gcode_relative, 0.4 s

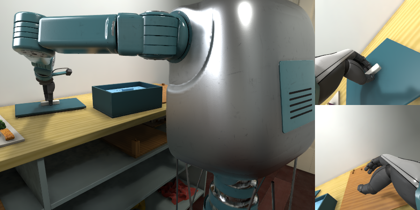R 536 -327 1011, 34 84 -43, 93 -37 0, 48, tips 15 15 124, 24 79 125, 6 78 125. L 688 407 833, 5 0 -100, -100 1 -5, 13, tips 15 -32 124, 23 -60 125, 6 -60 125. Base. Camera -301 516 1068, 79 -56 -27, -57 -82 2

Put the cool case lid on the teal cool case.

T1 G91 G1 X0.0 Y0.0 Z0.0 A0.0 B0.0 C0.0 S48.1
T2 G91 G1 X-0.4 Y-0.3 Z20.8 A0.0 B0.0 C0.0 S0.0
T2 M100 (thumb) 1.9 -18.9 -9.4
T2 M100 (index) -1.7 10.0 -3.9
T2 M100 (middle) -0.9 8.6 -4.0
